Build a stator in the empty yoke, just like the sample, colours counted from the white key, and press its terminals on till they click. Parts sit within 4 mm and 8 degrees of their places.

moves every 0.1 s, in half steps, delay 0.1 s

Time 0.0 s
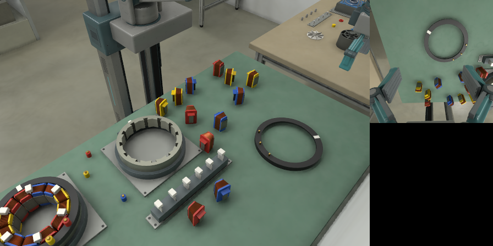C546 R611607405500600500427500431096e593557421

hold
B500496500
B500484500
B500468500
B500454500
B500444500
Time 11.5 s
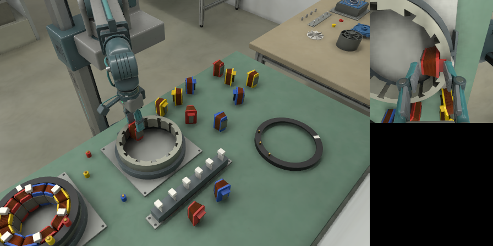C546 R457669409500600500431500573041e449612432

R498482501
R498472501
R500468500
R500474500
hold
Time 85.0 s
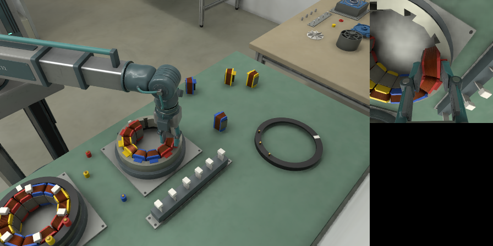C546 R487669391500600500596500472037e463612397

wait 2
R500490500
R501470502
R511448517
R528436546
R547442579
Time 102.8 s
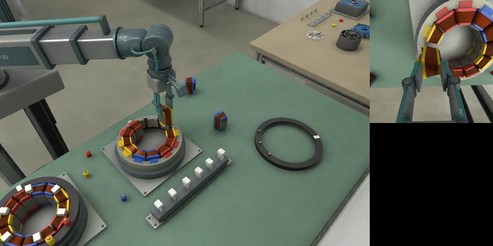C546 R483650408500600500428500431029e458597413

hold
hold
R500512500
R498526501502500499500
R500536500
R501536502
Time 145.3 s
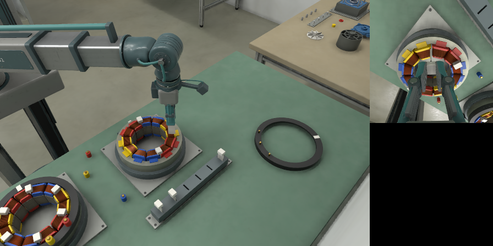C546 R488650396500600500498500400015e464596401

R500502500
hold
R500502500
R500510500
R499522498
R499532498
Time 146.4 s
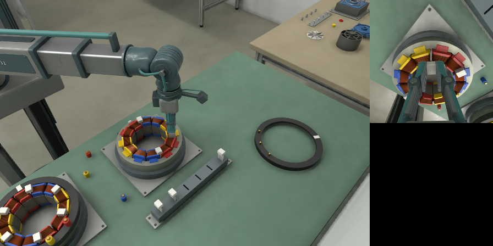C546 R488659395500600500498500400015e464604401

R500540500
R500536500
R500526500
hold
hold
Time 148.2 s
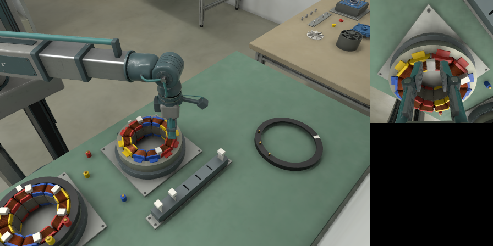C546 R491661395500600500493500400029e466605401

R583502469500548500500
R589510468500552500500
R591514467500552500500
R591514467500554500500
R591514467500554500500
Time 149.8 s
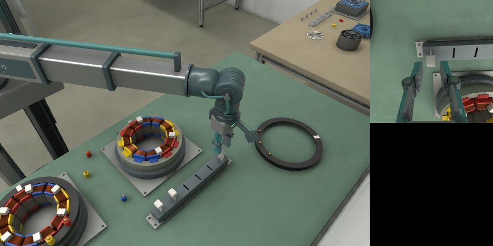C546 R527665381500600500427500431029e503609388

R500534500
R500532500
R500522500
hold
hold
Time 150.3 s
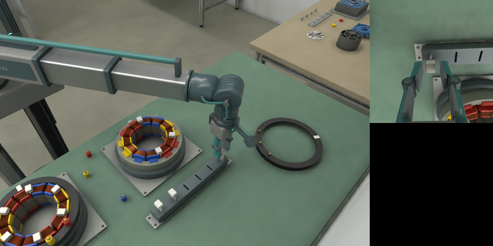C546 R527670381500600500427500431029e503614388

hold
hold
R500500500500500500471
hold
hold
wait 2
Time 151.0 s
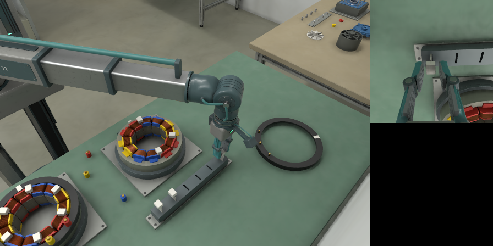C546 R527671381500600500427500431022e503614388

hold
hold
hold
R500488500
R500468500
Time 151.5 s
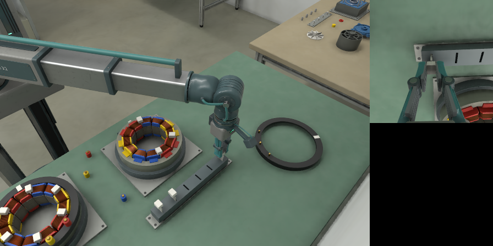C546 R527671381500600500427500431015e503614388

R498436501
R495402503500504500500
R485384510500512500500
R468386521500526500500
R451410532500538500500
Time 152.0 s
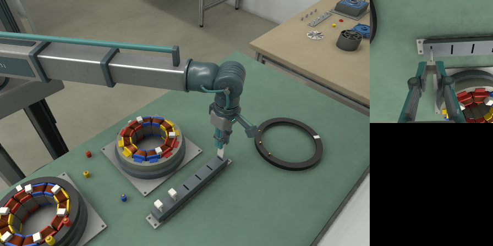C546 R526655382500600500425500434015e501598389

R439442540500546500500
R435468544500550500500
R435482544500552500500
R435488544500554500500
R434490543500554500500
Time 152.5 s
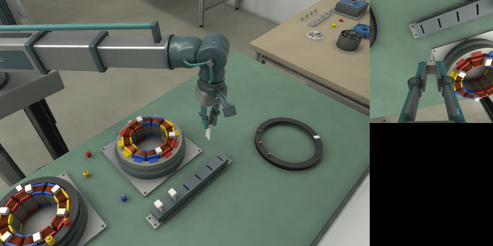C546 R515645389500600500410500457015e491592395

R432490543500554500500
R432490543501552502500
R432490543501552502500
R432490543501552502500
R432490543500554500500
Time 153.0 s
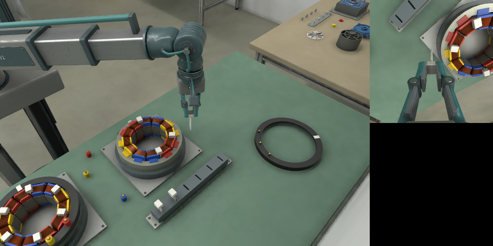C546 R502643398500600500400500493015e478590403

R432490543500554500500
R432490543500554500500
R435490544500552500500
R436502542500550500500
R439522540500548500500
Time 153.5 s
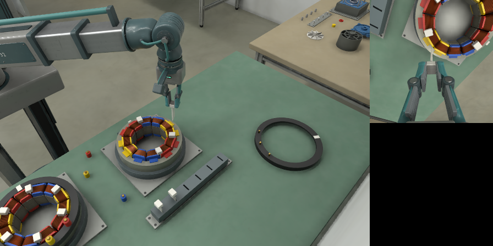C546 R489641406500600500404500529015e464589411

R451542532500540500500
R468554521
R485546510500512500500
R495530503
hold
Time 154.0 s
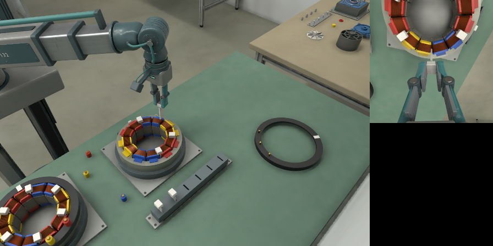C546 R480648412500600499414500551015e455595416

hold
hold
R500512500
R502522499502502499500
R503534501
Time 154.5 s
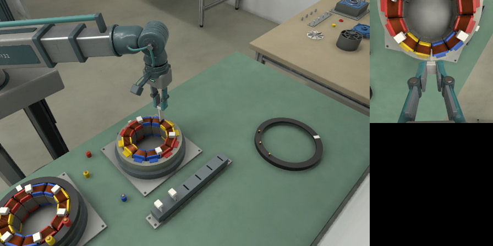C546 R479651412500600499414500552015e455597416

R502538499
R500540500
R500540500
R500542500
R500544500
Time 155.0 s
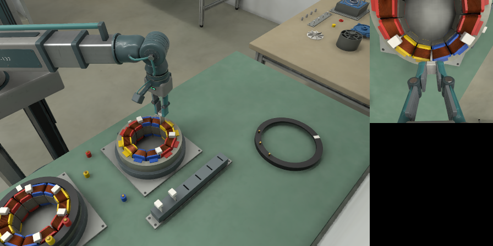C546 R480659412500600500415500553015e455604416

R500542500
R500538500
R500526500
hold
hold
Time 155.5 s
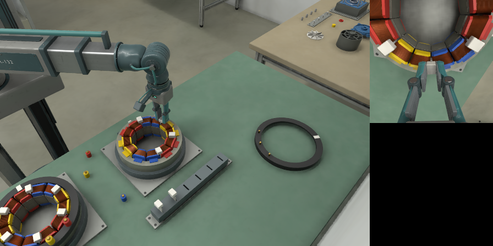C546 R480665412500600500415500553015e455609416

R500502500
hold
hold
R500500500500500500514
hold
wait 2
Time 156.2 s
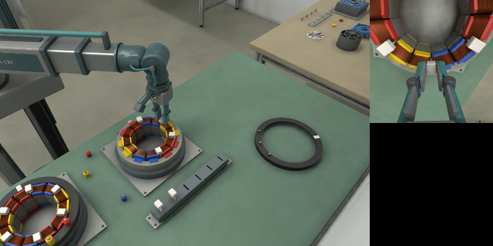C546 R480666412500600500415500553028e455610416

hold
hold
R500488500
R500468500
R502440490500494500500
R503412476500486500500
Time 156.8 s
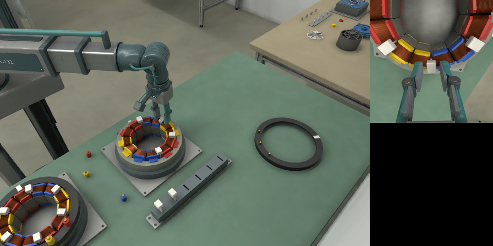C546 R480664412500600500415500553029e455608416

R506412454500474500500
R511440434500462500500
R515478419498454501500
R515506410498448501500
R515518407498446501500
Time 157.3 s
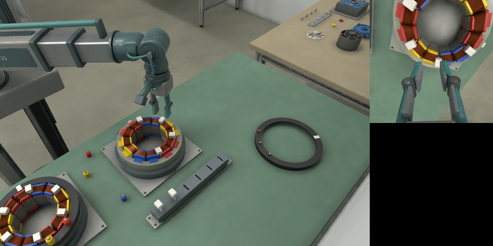C546 R481651401500600500406500533029e457598405

R514522408500446500500
R515524407500446500500
R515524407500448500500
R515524407500446500500
R515524405500446500500
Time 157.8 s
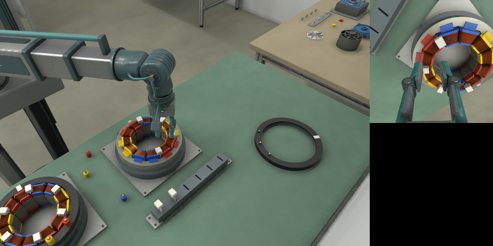C546 R484655383500600500400500497029e461601389

R515524405498446501500
R515524407498448501500
R515524407498448501500
R515524407500448500500
R514524408500446500500
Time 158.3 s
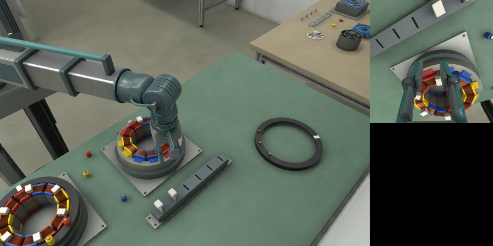C546 R487660366500600500406500465029e464604376

R515524410499448498500
R512520422499454498500
R510516436499464498500
R506510459500476500500
hold
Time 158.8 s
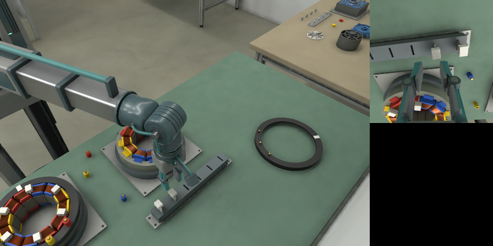C546 R490664350500600500423500436029e468608361

R502502490
hold
hold
hold
R500512500
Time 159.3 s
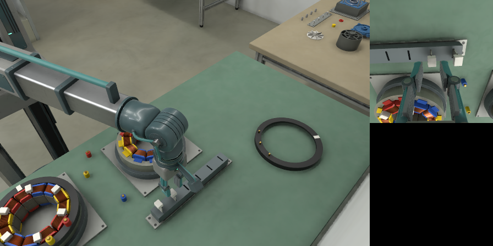C546 R490665346500600500427500432029e468609358

R500524500500498500500
R500534500
R500534500
hold
R499512503
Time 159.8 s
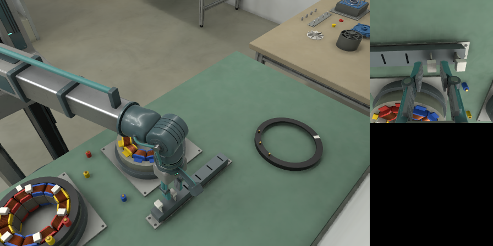C546 R490670346500600500428500431029e468612358

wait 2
R500500500
hold
R500500500500500500471
R500500500
hold
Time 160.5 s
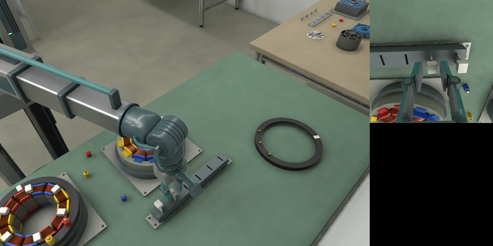C546 R490671347500600500428500431029e468614359

hold
hold
hold
hold
hold
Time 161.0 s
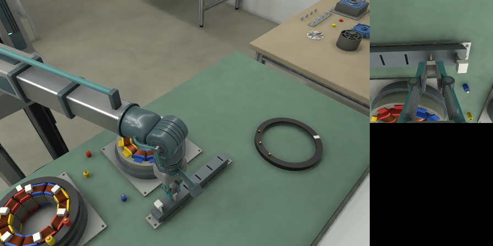C546 R490671347500600500428500431015e468614359

R500490500
R500468500
R498436501
R497400504500498500500
R488378515500494500500
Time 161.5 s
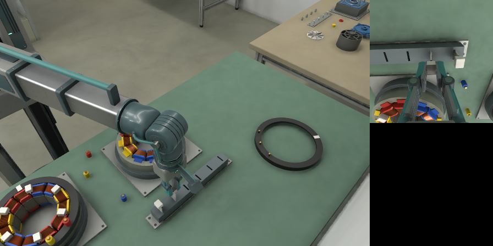C546 R490665347500600500428500431015e468610359

R474370533500484500500
R453384558500474500500
R434410583500462500500
R418442600500456500500
R410468611500450500500
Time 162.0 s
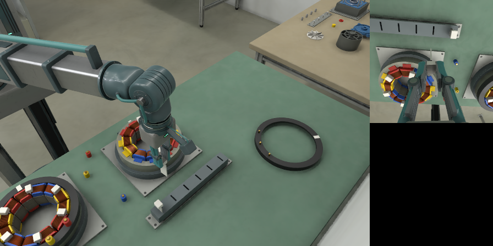C546 R483642356500600500439500421015e462591365

R409488616500448500500
R407496617501446502500
R407500617501446502500
R407500617501446502500
R411512612500450500500
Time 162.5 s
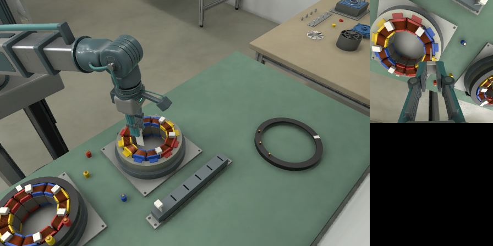C546 R465640379500600500471500404015e444588386

R418534603500454500500
R435552580500464500500
R458560550
R480548523
R493530508503496501500
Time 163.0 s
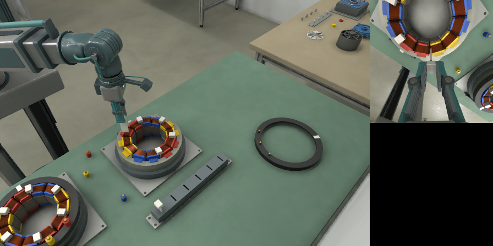C546 R451647396500600499496499400015e428594403

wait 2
R500500500500500500500
hold
R500502500
R500512500
R497522499
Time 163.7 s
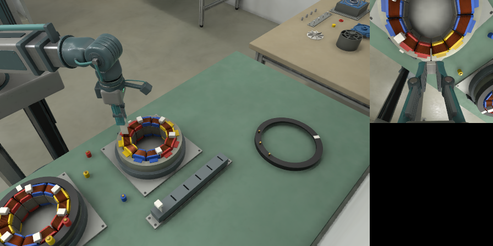C546 R451650396500600500497500400015e427597404

R497532499
R498536501
R500540500
R501542502
R500542500
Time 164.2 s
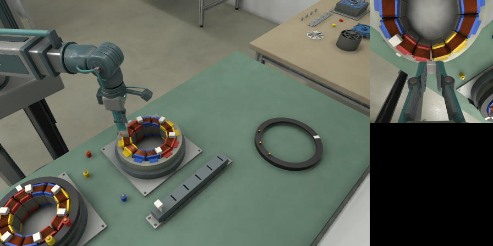C546 R450657396500600500497500400015e427602404

R500542500
R500540500
R500536500
R501526502
hold
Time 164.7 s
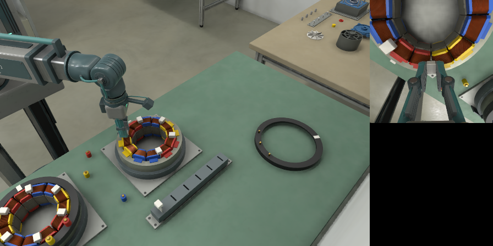C546 R450665396500600500497500400015e427608404

hold
hold
R500500500
hold
R500500500500500500514
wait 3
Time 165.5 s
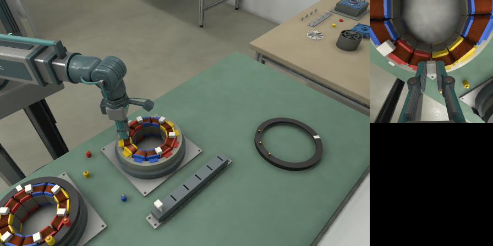C546 R450666396500600500497500400020e427610404

hold
hold
R502490499
R501470497
R512456476500508500500
R531452442500522500500
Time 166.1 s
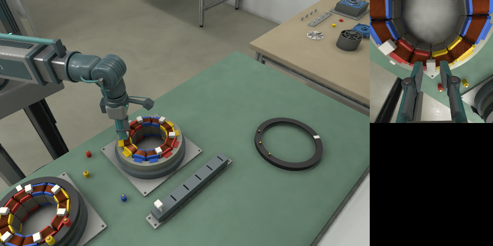C546 R451662396500600500497500400029e427607403

R549460408500536500500
R564468382500546500500
R567476372500550500500
R569478366500552500500
R571480365498552501500
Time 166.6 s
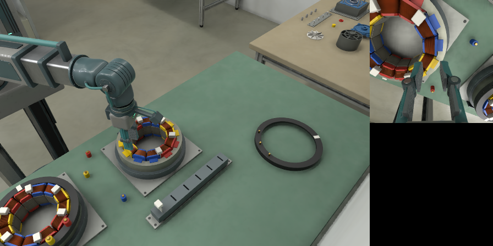C546 R461656377500600500472500404029e436602389

R571480365498552501500
R571482365498552501500
R569488366499552498500
R564510375499548498500
R555544396499542498500
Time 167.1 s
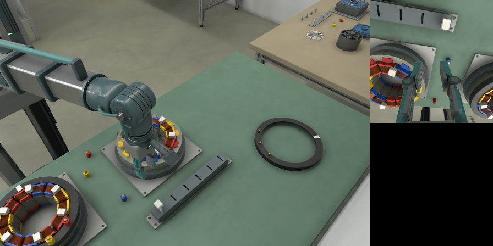C546 R475653350500600500440500420029e452598365

R540568424498530501500
R522574455
R510556479
R504534494
hold
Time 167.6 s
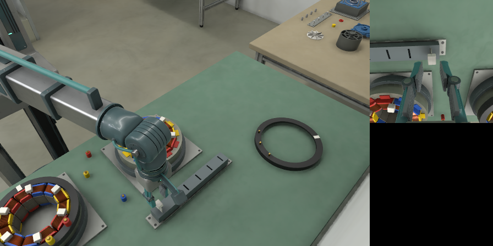C546 R481664338499600500427499431029e460607352

hold
hold
hold
R500512500
R500524500
R498532501502500499500
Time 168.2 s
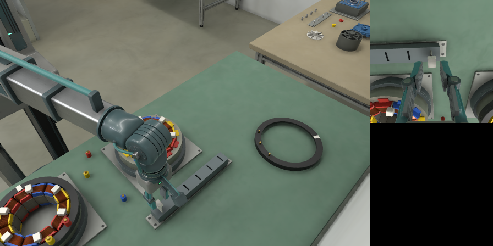C546 R481666338500600499428499431029e460609352

R498532501
R500522500
hold
hold
hold
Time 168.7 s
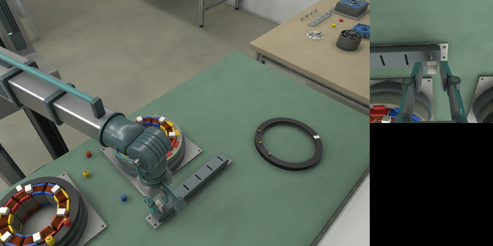C546 R481671338500600500428500431029e460614351

hold
R500500500500500500471
hold
hold
hold
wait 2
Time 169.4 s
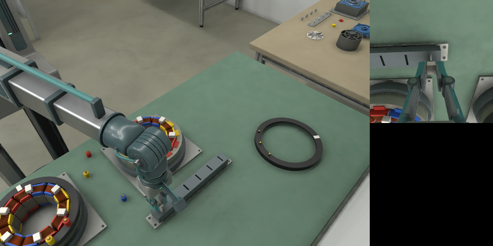C546 R481671338500600500428500431015e460614351

R500490500
R500468500
R499436503500502500500
R496400506500506500500
R491388518500516500500
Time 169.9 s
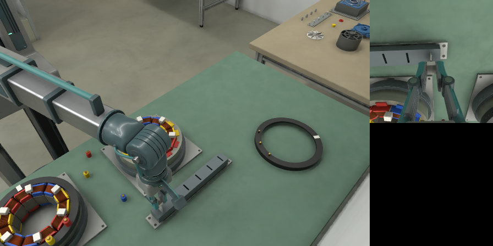C546 R481667338500600500427500431015e460610351

R483400533500530500500
R475426548500542500500
R470452556500550500500
R469466558500552500500
R469476558500552500500
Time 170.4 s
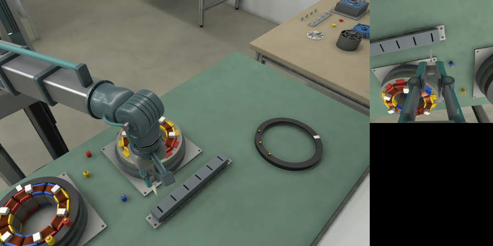C546 R477648346500600500413500450015e455594359

R469478558500552500500
R470478560500554500500
R469478558500554500500
R469478558501554502500
R469478558501554502500
